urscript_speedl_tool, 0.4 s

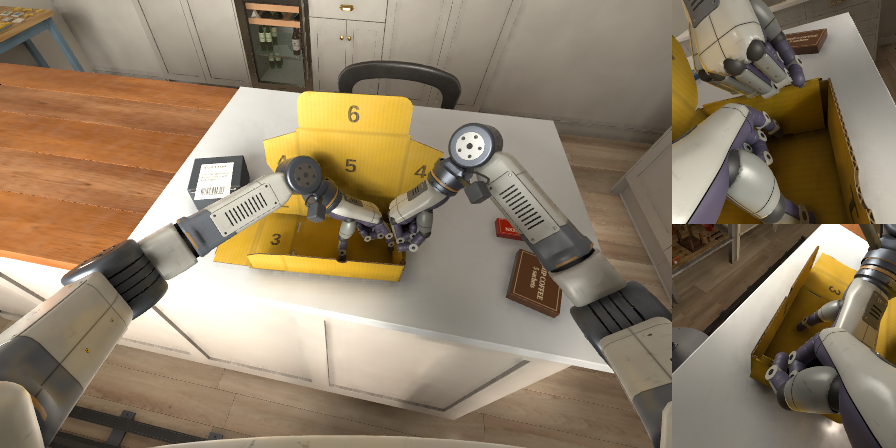R 147 523 351, 14 95 -28, -99 16 6, 0, tips 36 67 99, 21 42 63, 5 40 64, -10 38 58, -22 38 55. L 68 570 375, 17 93 -31, -97 11 -20, 64, tips 15 9 123, 16 -96 125, 6 -43 74, -10 -40 66, -21 -39 60. Base. Head 0 52. Camera 593, 0 79 62, 100 0 0

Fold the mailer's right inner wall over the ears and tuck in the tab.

speedl(in_tool([0.002, 0.000, 0.001, 0.00, 0.00, 0.00]), a=5) # right
rq_move(255) # right
set_thumb([-0.005, -0.002, 0.006]) # right
set_index([0.000, 0.000, 0.000]) # right
set_middle([0.000, 0.000, 0.000]) # right
set_ring([0.000, 0.000, 0.000]) # right
set_little([0.000, 0.000, 0.000]) # right
speedl(in_tool([0.046, 0.004, 0.009, -0.21, 0.05, 0.50]), a=5) # left
rq_move(80) # left
set_thumb([-0.001, 0.010, 0.000]) # left
set_index([0.000, 0.003, 0.003]) # left
set_middle([0.000, 0.000, 0.000]) # left
set_ring([0.000, 0.000, 0.000]) # left
set_little([0.000, 0.000, 0.000]) # left
set_base([0.000, 0.000, 0.000])
set_head([0.00, 0.00])
